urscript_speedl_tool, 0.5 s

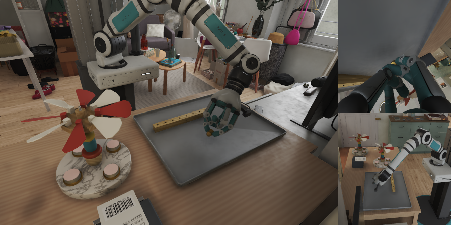R 155 383 472, -47 72 -51, -50 -69 -52, 25, tips 0 28 100, 14 -4 146, 5 -16 115, -5 -15 116, -13 -4 145. Base. Camera 431, 2 56 83, 100 -3 0

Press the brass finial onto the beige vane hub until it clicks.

speedl(in_tool([0.000, -0.010, 0.008, -0.03, -0.01, -0.04]), a=5)
rq_move(204)
set_thumb([0.000, 0.000, 0.000])
set_index([0.000, 0.000, 0.000])
set_middle([0.000, 0.000, 0.000])
set_ring([0.000, 0.000, 0.000])
set_little([0.000, 0.000, 0.000])
set_base([0.000, 0.000, 0.000])
